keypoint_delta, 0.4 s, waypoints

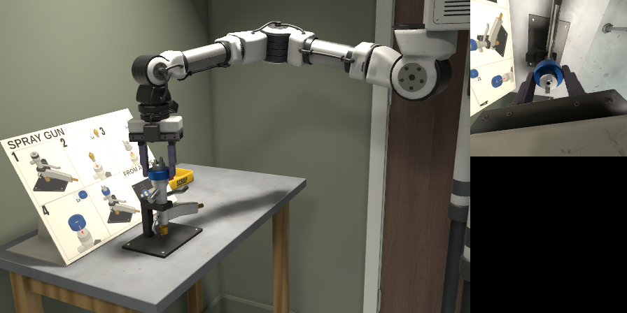R -181 310 1028, 0 100 0, 100 0 -9, 49. Base. Camera 1284, -1 26 96, 100 3 0

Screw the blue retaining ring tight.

R500499500522500519478500479 B500500500
